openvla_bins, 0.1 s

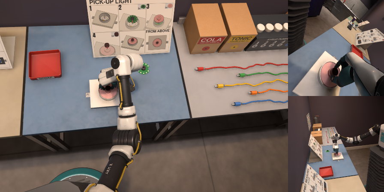R -171 -38 1077, -12 36 92, -98 12 -18, 13, tips 14 27 125, 15 66 125, 7 45 63, -10 42 57, -22 41 52. Base. Camera 1075, 12 -36 -92

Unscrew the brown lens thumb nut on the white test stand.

128 128 128 126 137 146 48 128 127 128 128 130 128 128 128 128 128 128 128 128 128 128 128 128 128
